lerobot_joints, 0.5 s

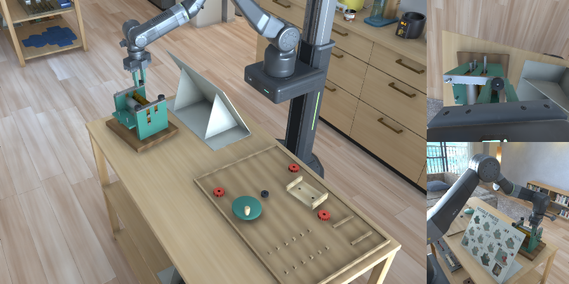R joints 7 56 55 0 70 65, 696 -141 178, 0 0 -100, -95 -31 0, 27. Torso joints 491. Base. Camera 1240 1306 1073, -41 -66 -63, -85 53 0
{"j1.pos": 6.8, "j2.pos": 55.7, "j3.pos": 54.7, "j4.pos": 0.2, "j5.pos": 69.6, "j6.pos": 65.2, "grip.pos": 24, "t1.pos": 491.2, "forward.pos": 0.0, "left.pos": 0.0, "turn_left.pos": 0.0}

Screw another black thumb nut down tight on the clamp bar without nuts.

{"j1.pos": 7.0, "j2.pos": 55.8, "j3.pos": 54.7, "j4.pos": 0.1, "j5.pos": 69.3, "j6.pos": 114.9, "grip.pos": 15, "t1.pos": 491.2, "forward.pos": 0.0, "left.pos": -0.1, "turn_left.pos": 0.0}
